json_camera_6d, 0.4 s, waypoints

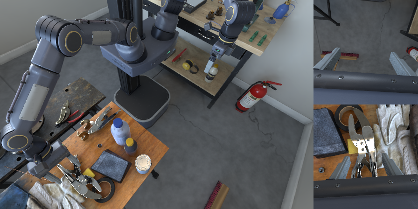R -335 254 574, 29 73 61, -66 62 -42, 70. L 261 -190 698, -7 51 86, 63 -64 44, 110. Camera 717, 7 -51 -86
{"right": {"position": [-0.335, 0.254, 0.574], "rotation": [0.691, 0.279, -0.667, -0.660, 0.620, -0.424], "gripper": 0.070}, "left": {"position": [0.261, -0.190, 0.698], "rotation": [-0.773, -0.572, 0.274, 0.630, -0.642, 0.437], "gripper": 0.110}}

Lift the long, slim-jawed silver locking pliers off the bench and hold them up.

{"right": {"position": [-0.322, 0.292, 0.605], "rotation": [0.691, 0.277, -0.668, -0.660, 0.618, -0.427], "gripper": 0.070}, "left": {"position": [0.261, -0.190, 0.698], "rotation": [-0.773, -0.572, 0.275, 0.630, -0.641, 0.438], "gripper": 0.110}}
